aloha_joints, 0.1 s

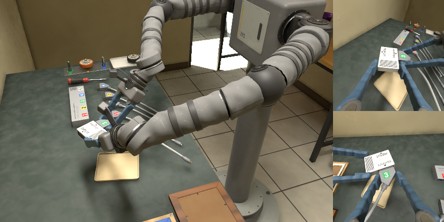R joints 89 0 -105 71 -149 67 58, 711 129 149, 69 17 -71, 24 -97 0, 45. L joints 91 36 -117 52 -27 60 -106, 745 210 164, 31 -77 -56, -93 -37 -1, 64. Camera 780 941 776, -27 -76 -59, -95 33 1
[1.589, 0.636, -2.041, 0.900, -0.464, 1.046, -1.844, 0.52, 1.561, -0.003, -1.830, 1.248, -2.602, 1.162, 1.019, 0.37]

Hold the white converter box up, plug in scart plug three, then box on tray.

[1.572, 0.597, -2.034, 0.869, -0.470, 1.119, -1.885, 0.44, 1.552, -0.021, -1.814, 1.214, -2.587, 1.110, 0.983, 0.29]
